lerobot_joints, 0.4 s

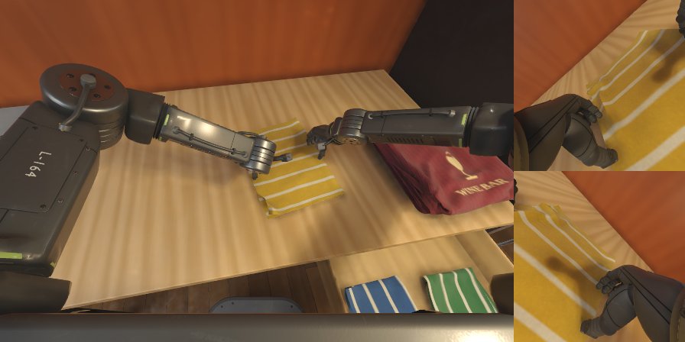R joints 94 42 -124 92 56 -31 57, 591 -191 796, -1 -1 -100, 95 32 -1, 53, tips 12 6 105, 18 72 105, 3 72 105, -11 73 102, -23 75 92. L joints 93 11 -122 99 51 -75 123, 514 17 795, 0 0 -100, -94 -34 0, 53, tips 12 -7 104, 18 -73 105, 3 -73 105, -11 -72 103, -23 -75 92. Torso joints 666. Base. Head 0 54. Camera 127 -1 1326, 58 0 -82, 0 -100 0
{"right_j1.pos": 94.0, "right_j2.pos": 42.2, "right_j3.pos": -124.3, "right_j4.pos": 92.1, "right_j5.pos": 56.0, "right_j6.pos": -30.7, "right_j7.pos": 56.7, "right_grip.pos": 66, "right_thumb_x.pos": 12.4, "right_thumb_y.pos": 6.4, "right_thumb_z.pos": 104.7, "right_index_x.pos": 18.1, "right_index_y.pos": 71.9, "right_index_z.pos": 105.5, "right_middle_x.pos": 3.3, "right_middle_y.pos": 72.4, "right_middle_z.pos": 105.4, "right_ring_x.pos": -10.9, "right_ring_y.pos": 72.6, "right_ring_z.pos": 102.3, "right_little_x.pos": -23.0, "right_little_y.pos": 74.7, "right_little_z.pos": 91.6, "left_j1.pos": 92.9, "left_j2.pos": 10.9, "left_j3.pos": -122.0, "left_j4.pos": 98.8, "left_j5.pos": 51.5, "left_j6.pos": -74.6, "left_j7.pos": 123.0, "left_grip.pos": 66, "left_thumb_x.pos": 12.3, "left_thumb_y.pos": -6.6, "left_thumb_z.pos": 104.1, "left_index_x.pos": 17.7, "left_index_y.pos": -72.5, "left_index_z.pos": 105.3, "left_middle_x.pos": 3.3, "left_middle_y.pos": -72.6, "left_middle_z.pos": 105.0, "left_ring_x.pos": -10.8, "left_ring_y.pos": -72.4, "left_ring_z.pos": 102.6, "left_little_x.pos": -23.3, "left_little_y.pos": -74.8, "left_little_z.pos": 91.7, "t1.pos": 666.4, "forward.pos": 0.0, "left.pos": 0.0, "turn_left.pos": 0.0, "pan.pos": 0.0, "tilt.pos": 54.4}

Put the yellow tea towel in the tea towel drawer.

{"right_j1.pos": 93.4, "right_j2.pos": 42.0, "right_j3.pos": -124.1, "right_j4.pos": 91.7, "right_j5.pos": 55.5, "right_j6.pos": -30.4, "right_j7.pos": 57.0, "right_grip.pos": 66, "right_thumb_x.pos": 12.5, "right_thumb_y.pos": 6.1, "right_thumb_z.pos": 104.7, "right_index_x.pos": 18.1, "right_index_y.pos": 72.1, "right_index_z.pos": 105.5, "right_middle_x.pos": 3.3, "right_middle_y.pos": 72.6, "right_middle_z.pos": 105.4, "right_ring_x.pos": -10.8, "right_ring_y.pos": 72.4, "right_ring_z.pos": 102.3, "right_little_x.pos": -22.9, "right_little_y.pos": 74.3, "right_little_z.pos": 91.7, "left_j1.pos": 92.2, "left_j2.pos": 10.1, "left_j3.pos": -122.0, "left_j4.pos": 97.5, "left_j5.pos": 51.3, "left_j6.pos": -74.4, "left_j7.pos": 122.9, "left_grip.pos": 66, "left_thumb_x.pos": 12.3, "left_thumb_y.pos": -6.4, "left_thumb_z.pos": 104.1, "left_index_x.pos": 17.6, "left_index_y.pos": -72.1, "left_index_z.pos": 105.3, "left_middle_x.pos": 3.3, "left_middle_y.pos": -72.2, "left_middle_z.pos": 105.0, "left_ring_x.pos": -10.8, "left_ring_y.pos": -72.6, "left_ring_z.pos": 102.6, "left_little_x.pos": -23.2, "left_little_y.pos": -74.3, "left_little_z.pos": 91.7, "t1.pos": 666.3, "forward.pos": 0.0, "left.pos": 0.0, "turn_left.pos": 0.0, "pan.pos": -0.1, "tilt.pos": 54.4}
